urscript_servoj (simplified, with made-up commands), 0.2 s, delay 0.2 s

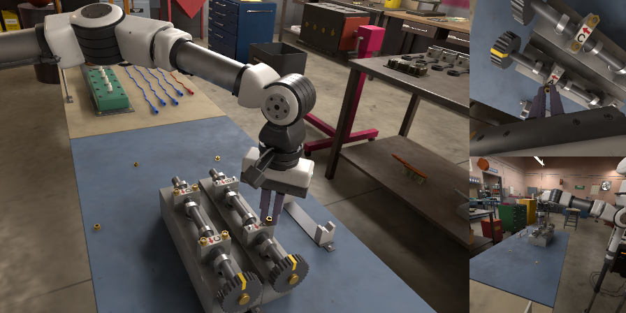R joints 13 101 104 62 74 83 -104, 715 -446 127, 0 1 -100, -52 86 0, 9. Torso joints 628. Base. Camera 357 -744 530, 56 64 -52, 77 -63 6
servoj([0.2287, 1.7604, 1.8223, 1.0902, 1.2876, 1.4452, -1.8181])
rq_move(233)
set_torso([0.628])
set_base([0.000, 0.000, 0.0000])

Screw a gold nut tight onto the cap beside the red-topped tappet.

servoj([0.2244, 1.7286, 1.7687, 1.0856, 1.3381, 1.4833, -0.9136])
rq_move(254)
set_base([0.000, 0.000, -0.0002])
